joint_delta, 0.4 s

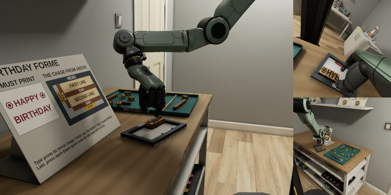R joints -44 35 55 28 -109 -122, 403 419 72, 6 -1 -100, -98 17 -6, 20, tips 20 29 149, 20 83 150, 8 53 86, -13 48 79. Torso joints 725. Base. Camera -53 1205 349, 50 -83 -24, -86 -51 0

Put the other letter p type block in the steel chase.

R590443602549529650499t500499500i500500500m500500502r500500500
